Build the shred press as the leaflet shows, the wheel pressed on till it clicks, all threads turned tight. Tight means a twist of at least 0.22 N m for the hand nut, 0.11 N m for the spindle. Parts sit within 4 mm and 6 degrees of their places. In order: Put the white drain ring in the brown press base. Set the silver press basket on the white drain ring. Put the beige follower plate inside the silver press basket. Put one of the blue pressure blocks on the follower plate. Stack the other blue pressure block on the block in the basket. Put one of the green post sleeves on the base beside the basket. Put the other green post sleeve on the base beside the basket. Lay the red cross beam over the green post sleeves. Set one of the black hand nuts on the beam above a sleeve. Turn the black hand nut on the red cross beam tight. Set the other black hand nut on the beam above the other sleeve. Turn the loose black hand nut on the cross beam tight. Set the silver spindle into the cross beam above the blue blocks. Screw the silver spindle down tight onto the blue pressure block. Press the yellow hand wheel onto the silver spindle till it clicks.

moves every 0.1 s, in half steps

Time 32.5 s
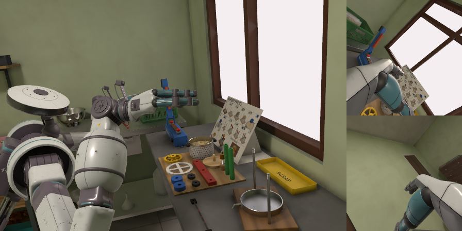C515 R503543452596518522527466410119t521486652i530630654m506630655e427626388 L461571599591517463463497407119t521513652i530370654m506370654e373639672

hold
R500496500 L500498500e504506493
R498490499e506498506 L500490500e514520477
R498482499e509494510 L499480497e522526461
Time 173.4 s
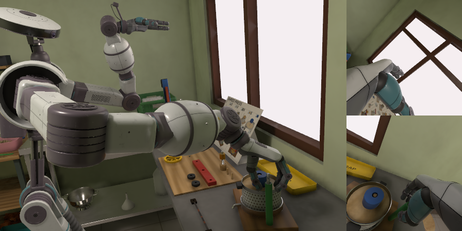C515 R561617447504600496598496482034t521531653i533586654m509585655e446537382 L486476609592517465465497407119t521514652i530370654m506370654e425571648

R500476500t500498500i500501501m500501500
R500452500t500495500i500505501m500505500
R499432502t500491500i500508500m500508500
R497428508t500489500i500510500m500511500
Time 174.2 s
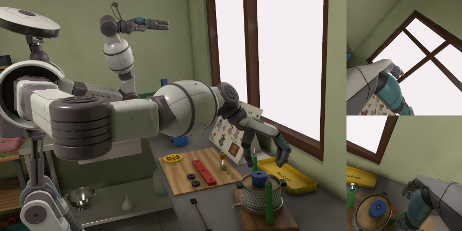C515 R561600458502600497599497483069t521513654i533603655m509603655e450535384 L486476609592516465465497407119t521514652i530370654m506370654e425571648

R504516569503496503500i500502500
R502520562503496503500
R501532547504498501500
R501544528
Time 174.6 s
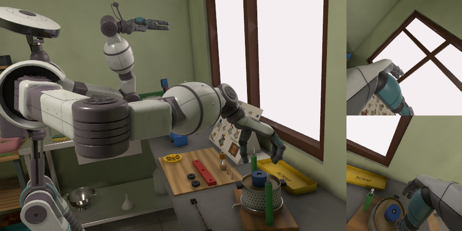C515 R562605471500600499599500485074t521511654i533605655m509605655e457538390 L486476609592517465465497407119t521514652i530370654m506370654e425571648

R500548513
R501546504
R500542500
R500536500
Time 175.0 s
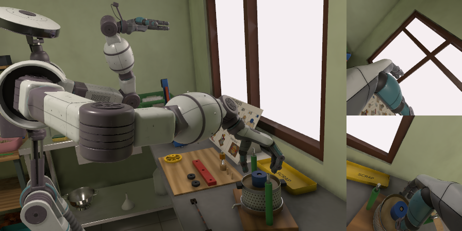C515 R562614473500600500599500485074t521511654i533605655m509605655e458541392 L486476609592517465465497407119t521514652i530370654m506370654e425571648

R500528500
R500520500
R500512500
R500506500
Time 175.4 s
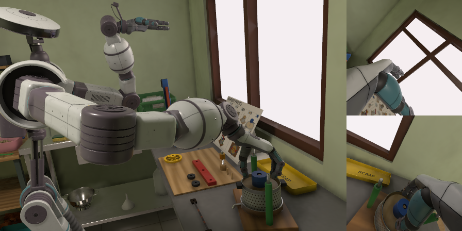C515 R562620473500600500599500485074t521511654i533605655m509605655e458542392 L486476609592517465465497407119t521514652i530370654m506370654e425571648

hold
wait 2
Rt500503500i500497500m500496500
Rt500505500i500496500m500495500
Ri500496500m500495500
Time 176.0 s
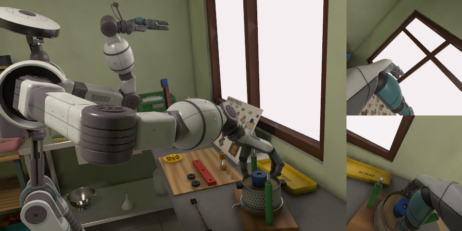C515 R562620473501600500599499485069t521513654i533603655m509602655e458542392 L486476609592517465465497407119t521514652i530370654m506370654e425572648

Rt500504500i500495500m500495500
Rt500503500i500495500m500495500
Rt500503500i500495500m500495500
Rt500504500i500495500m500495500
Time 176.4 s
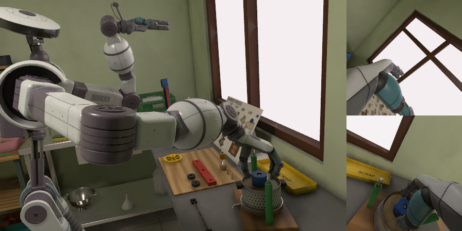C515 R562620472501600500599499485059t521517654i533597655m509596655e458542392 L486476609592517465465497407119t521514652i530370654m506370654e425572648

Rt500504500i500495500m500495500
Rt500504500i500494500m500495500
Rt500504500i500494500m500495500
Rt500505500i500494500m500495500
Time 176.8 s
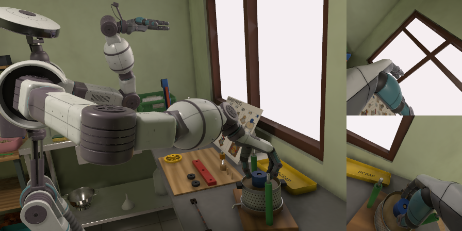C515 R562620472501600500599499485049t521521654i533591655m509590655e458542392 L486476609592517465465497407119t521514652i530370654m506370654e425572648

Rt500505500i500494500m500495500
Rt500500499i500494500m500500499
Rt500504499i500498499m500498499
Rt501509499i500497499m500496499
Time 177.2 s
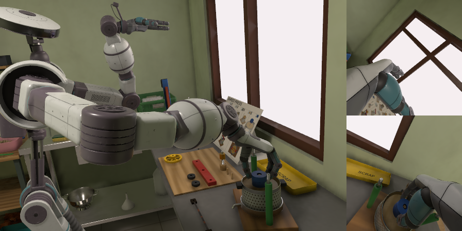C515 R562620472501600500599499485045t521522653i534586655m509589654e458542392 L486476609592517465465497407119t521514652i530370654m506370654e425572648

Rt501514498i499496498m500494498
Rt501514498i499495499m500493498
Ri499494499
hold
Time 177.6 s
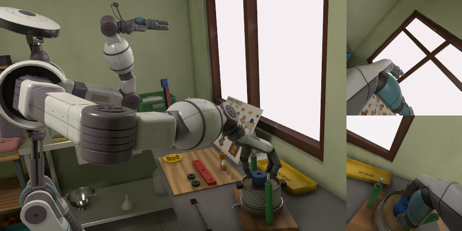C515 R562620473501600500599499485043t522524653i534586655m509588654e458542392 L486476609592517465465497407119t521514652i530370654m506370654e425571648

hold
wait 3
R503500499
R504500499e504492501
R504500499
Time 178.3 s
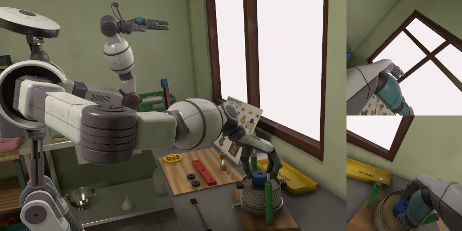C515 R562620472501600500599499485043t521524653i534586655m509588654e459542392 L486476609592517465465497407119t521514652i530370654m506370654e425571648

hold
R503500499
hold
hold
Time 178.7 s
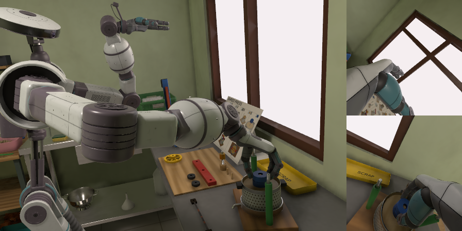C515 R563620472501600500599499485043t521523653i534586655m509588654e459541393 L486476609592517465465497407119t521514652i530370654m506370654e425571648

R500500500
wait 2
Rt500507499i500497499m500496499
Rt500499500i500499500m500499500
Ri500501500m500501500
hold
Rt501500500i500502500m500502500
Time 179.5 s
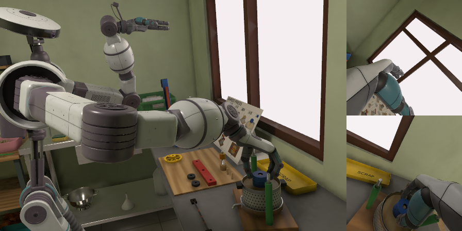C515 R563620472501600500599499485046t521521653i534587655m509589655e459541393 L486476609592517465465497407119t521514652i530370654m506370654e425571648

Rt500499500
Rt500495500i500506500m500506500
Rt500493500i500511500m500509500
Rt500493500i500511500m500509500
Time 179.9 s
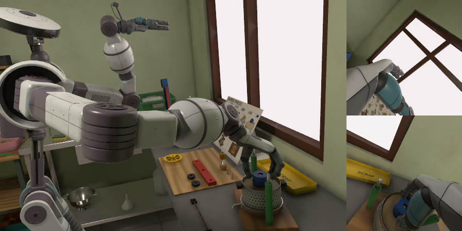C515 R563620472501600500599499485056t521517653i534593655m509595655e459541393 L486476609592517465465497407119t521514652i530370654m506370654e425571648

Rt500497500
Rt500501500
Rt500501500
Rt500501500
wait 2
R500480500m500499500
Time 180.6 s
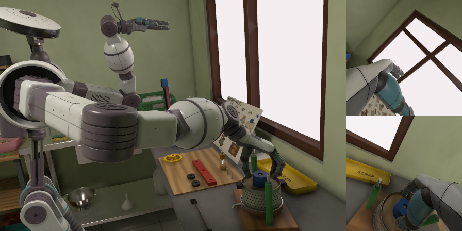C515 R563620472500600500599500485064t521515653i534600655m509600655e459541393 L486476609592517465465497407119t521514652i530370654m506370654e425571648

R500458500t500504500i500498500m500498500
R497450503t500502500
R491456508t500502500i500499500
R475470523499498496500t500506499i500497499m500496499
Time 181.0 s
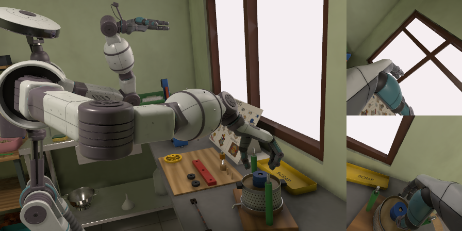C515 R562611473501600500599499485060t522518653i534598655m509599655e458539391 L486476609592517465465497407119t521514652i530370654m506370654e425572648

R457484540499494489500t500501500i500499500m500499500
R437496555500492481500
R424504561501492473500
R419510565500490468500
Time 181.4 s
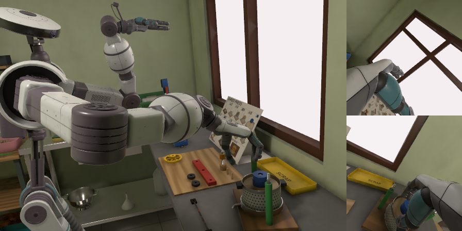C515 R548609485518598500598482491058t521519653i534598655m509597655e455540389 L486476609592517464464497407119t521514652i530370654m506370654e425572648

R418518567501488471500e491512495
R426528570503486480500e504514506
R434536575501486490500e519522519
R445544581501486498500e531530532
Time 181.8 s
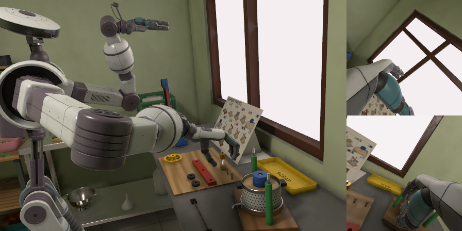C515 R533615501531595504595469500058t521519653i534598655m509597655e456544390 L486476609592517465465497407119t521514652i530370654m506370654e425572648

R456540586502486501500
R462542588501486503500
R465542590501486504500
R469538591498486512500e549528561
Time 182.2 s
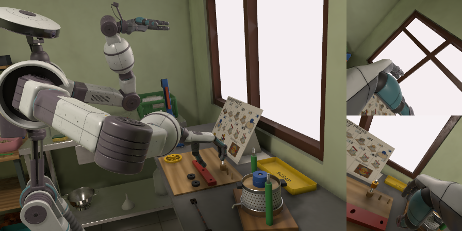C515 R525624520527596507595472510058t521519653i534598655m509597655e464552400 L486476609592517465465497407119t521514652i530370654m506370654e425571648

R473538592495486521500e555518569
R476534589492488529500e555514576
R479532581492490531500e550514576
R482526572492492525500e543514572
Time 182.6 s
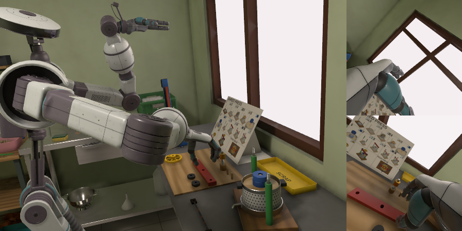C515 R519631538507600503598492519058t521519653i534598655m509597655e476556416 L486476609592517465465497406119t521514652i530370654m506370654e425571648

R483524562492494518500e535514565
R486518548496498511500e525512551
R490514535
R494516517499500502500
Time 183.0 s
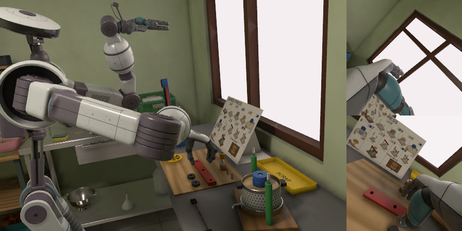C515 R516636548500600500598500521058t521519653i534598655m509597655e481559427 L486476609592517465465497407119t521514652i530370654m506370654e425571648

R497516508
R500516500
R500516500
R500510500
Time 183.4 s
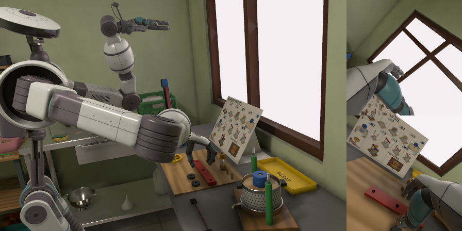C515 R516639548500600500598500521058t521519653i534598655m509597655e482561429 L486476609592517465465497407119t521514652i530370654m506370654e425572648

hold
hold
hold
R507512511t500503500i500497500m500497500
R514526522i500498500m500498500
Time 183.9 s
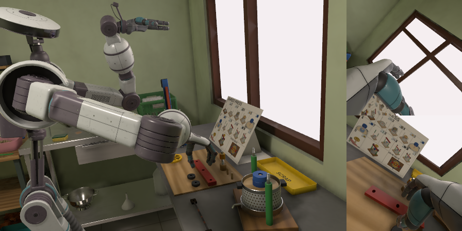C515 R516640549500600500598500521057t521519653i534597655m509597655e482562430 L486476609592516465465497407119t521514652i530370654m506370654e425571648

R512538521t500501500
R506540513t500501500i500499500m500499500e503516516
R503534505t500505499i500496499m500497499e501510509
R500522500t500501500i500499500m500499500
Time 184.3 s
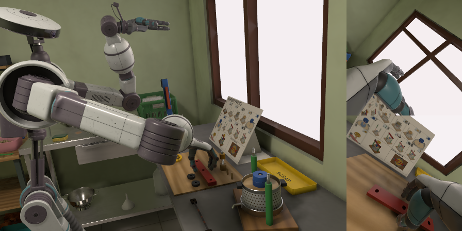C515 R518648552500600500598500521052t522522653i534594655m509594654e483565434 L487476609592517465465497407119t521514652i530370654m506370654e425572648

R498512499
hold
hold
hold
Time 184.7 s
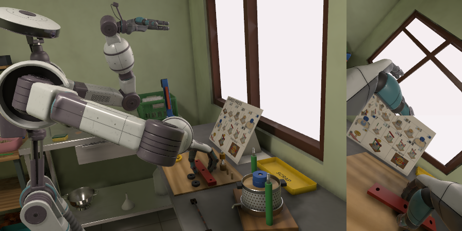C515 R518650552500600500598500521052t521522653i534594655m509594655e482566434 L486476609592517465465497407119t521514652i530370654m506370654e425571648

hold
Rt500501500i500498500m500498500
Rt500505500i500495500m500495500
Ri500495500m500495500
Rt500504500i500494500m500495500
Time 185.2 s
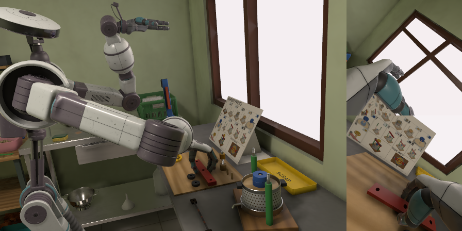C515 R518650552500600500598500521043t522526653i534590655m509589655e482566434 L486476609592517465465497407119t521514652i530370654m506370654e425571648

Rt500504500i500494500m500495500
Rt500504500i500494500m500495500
Rt500504500i500494500m500495500
Rt500501500i500499500m500498500
Rt500510498i499495499m499496499
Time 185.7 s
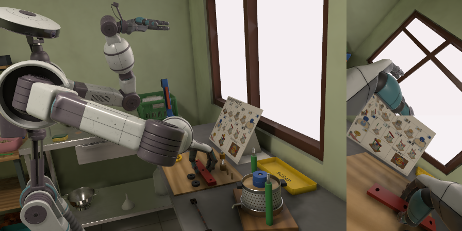C515 R518650552500600500598500521034t522530653i534584655m509584655e482566434 L486476609592517465465497407119t521514652i530370654m506370654e425571648

R500500500t501521494i498490497m499491496
Rt503530491i498486496m499487495
hold
Rt503529492i499485496m499486495
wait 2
R500478500
R501454498501500498500
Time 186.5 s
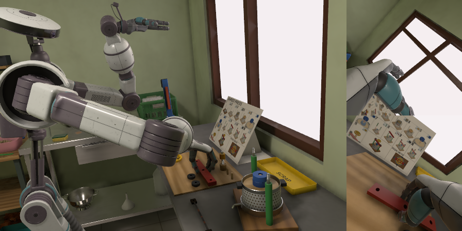C515 R518649552500600500598500521032t521531653i534583655m509584654e482566434 L486476609592517465465497407119t521514652i530370654m506370654e425572648

R505424491504502493500
R507410479507502485500e493464464
R511414468510504476500e485466451
R515428456512506470500e475478443
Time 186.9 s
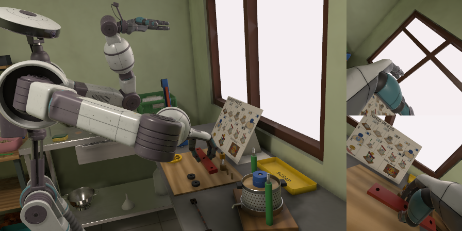C515 R520633549508600504598491520032t521531653i534583655m509584654e481559426 L486476609592516464464497407119t521514652i530370654m506370654e425571648

R519444450513506468500e468490438
R525452445513506468500e464492437
R529454438511506468500e462490438
R536450432508508469500e461484440
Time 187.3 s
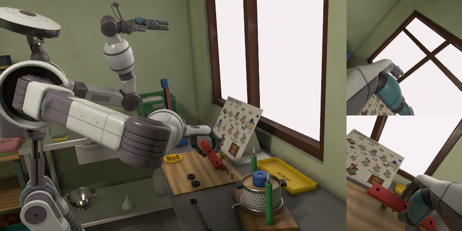C515 R527620537534593513592464512032t521531653i534583655m509583654e473557413 L487476609592517464464497407119t521514652i530370654m506370654e425572648

R540450427505508480500e462474443
R545450422501510492500e467464449
R549450419496510499500e469460454
R549452419496510501500e469462456
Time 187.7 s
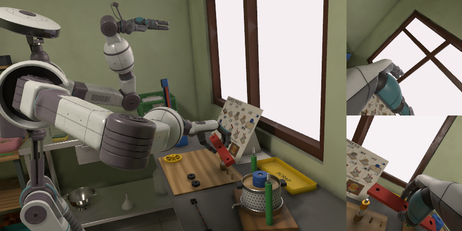C515 R537609520544589511589456506032t521531653i534583655m509583654e466550401 L486476609592516464464497407119t521514652i530370654m506370654e425572648

R549454417496510499500e466466457
R551454418497510501500e467466461
R551456418497510509500e471464467
R550458420495510520500e479464476
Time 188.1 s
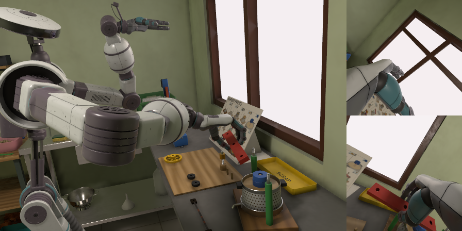C515 R548600502542591506591458500032t521531653i534583655m509583654e459542392 L486476609592516465464497407119t521514652i530370654m506370654e425571648

R548466428493508527500
R547466436495506532500
R547470438497506535500
R545470437497506535500
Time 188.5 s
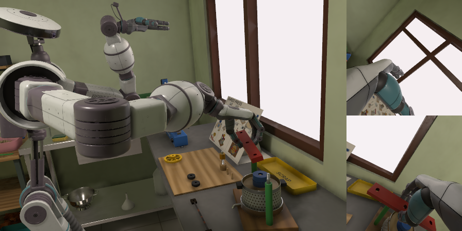C515 R558594487519598501598481496032t521531653i534583655m509583654e457537390 L486476609592517465465497407119t521514652i530370654m506370654e425571648

R541472440498504531500
R538476443500504525500
R531482453499504515500
R522490465e498490499
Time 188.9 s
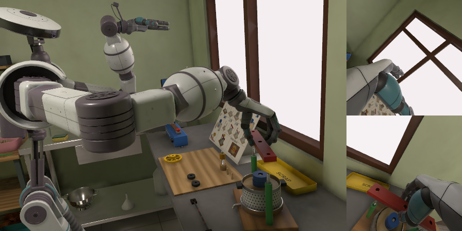C515 R564590476501600500600499494032t521531653i534583655m509583654e459535392 L487476609592517465465497407119t521514652i530370654m506370654e425571648

R511502480500500500500
R503508492
R498518499
R500512500
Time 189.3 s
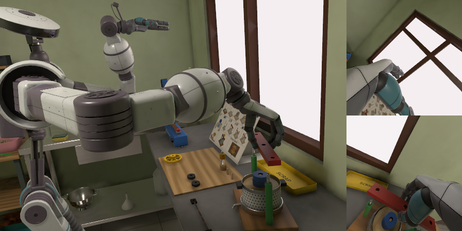C515 R566592472500600500600500494032t521531653i534583655m509583654e458534391 L486476609592517465465497407119t521514652i530370654m506370654e425572648

R500506500
hold
hold
hold
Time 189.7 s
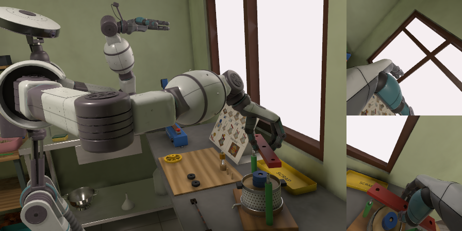C515 R567594472500600500600500494032t521531653i534583655m509583654e458535391 L487476609592517465465497407119t521514652i530370654m506370654e425572648

hold
R493506502499500502500
R484516503
R482518502497500501500
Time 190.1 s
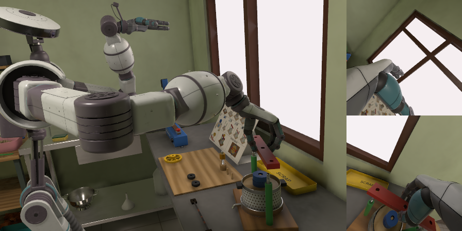C515 R565596473499600500600501494032t521531653i534583655m509583654e458535391 L487476609592517465465497407119t521514652i530370654m506370654e425572648

R485514501497502501500
R489510501
R496508501
R500506500
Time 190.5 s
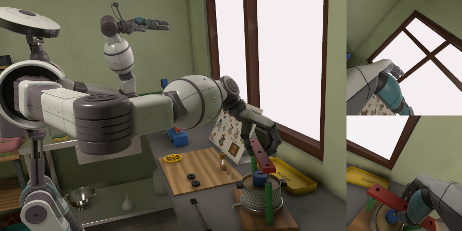C515 R563599473499600499600501493032t521531653i534583655m509583654e457536391 L486476609592517465465497407119t521514652i530370654m506370654e425572648

R500506500
R498506499
R498504499
R500504500t502529491i497485495m500487495
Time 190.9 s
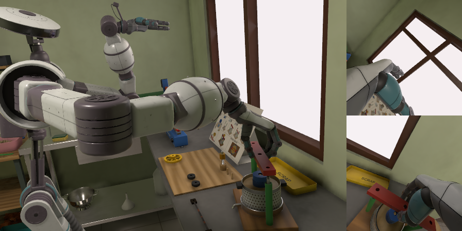C515 R563600473499600499600501493032t521531653i534583655m509583654e457536391 L487476609592517465465497407119t521514652i530370654m506370654e425572648

R499506502
R499510502
R500510500
hold
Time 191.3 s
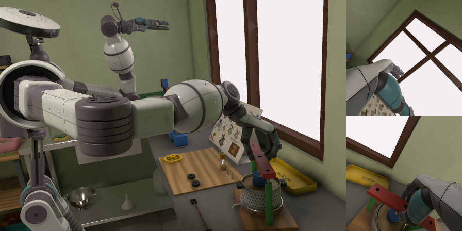C515 R563603473499600499600501493032t521531653i533583654m509583654e458537391 L486476609592517465465497407119t521514652i530370654m506370654e425572648

hold
hold
hold
R500512500
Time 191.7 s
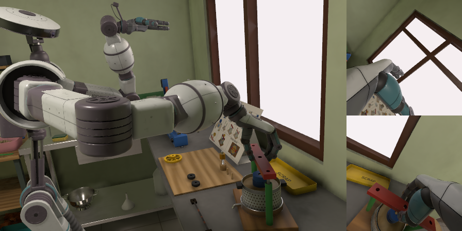C515 R563603473499600499600501493032t521531653i533583654m509583654e458537391 L486476609592517465465497407119t521514652i530370654m506370654e425572648

R500526500
R499528502
R499518502
R500506500
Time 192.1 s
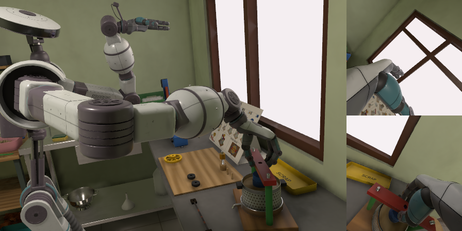C515 R563609473499600499600501493032t521531653i533583654m509583654e458539391 L487476609592517465465497407119t521514652i530370654m506370654e425571648

hold
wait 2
R500500500t502522494i499489497m500490496
Rt501508499i500496499m500496499
Rt500499500i500501500m500501500
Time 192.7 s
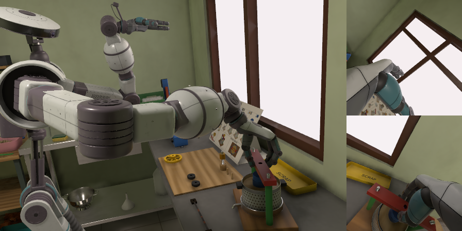C515 R563609473499600499600501493033t521530653i533583654m509584654e458539391 L486476609592517465465497407119t521514652i530370654m506370654e425572648

hold
Ri500501500m500501500
Rt500500499i500501500m500501500
Rt500498500i500503500m500503500
Rt500494500i500507500m500507500
Rt500493500i500507500m500507500
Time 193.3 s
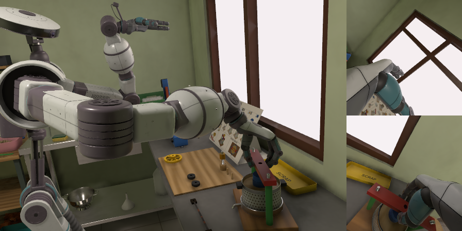C515 R563609473499600499600501493041t521526653i533588655m509588655e458539391 L486476609592517465465497407119t521514652i530370654m506370654e425572648

Rt500496500
hold
hold
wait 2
R500478500t501501500i500499500m500499500
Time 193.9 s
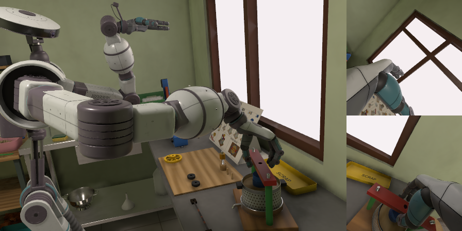C515 R563609473499600499600501493050t521522653i533593655m509593655e458539391 L486476609592517465465497407119t521514652i530370654m506370654e425572648

R499454502500498500500
R494428504501494498500e494476492
R488416511500490494500t500501500
R475414523500484487500
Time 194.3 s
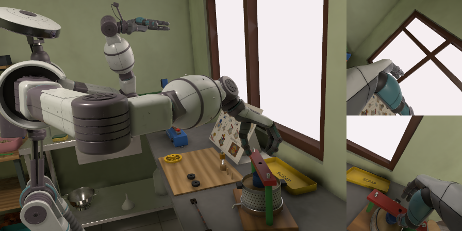C515 R562596474501600499600499497048t521523653i533592655m509592655e456535389 L487476609592517465465497407119t521514652i530370654m506370654e425572648

R462422538498478480500
R452440547498474476500
R448458554498474476500
R444478559499472478500
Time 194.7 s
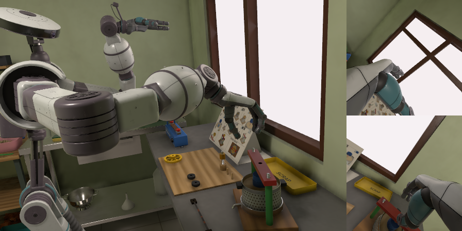C515 R553582483518598499597482515048t521524653i533592655m509592655e451533385 L486476609592516465464497407119t521514652i530370654m506370654e425572648

R443494563499470478500
R443508563498470482500
R443518563496468488500
R442528565496466494500e500500500
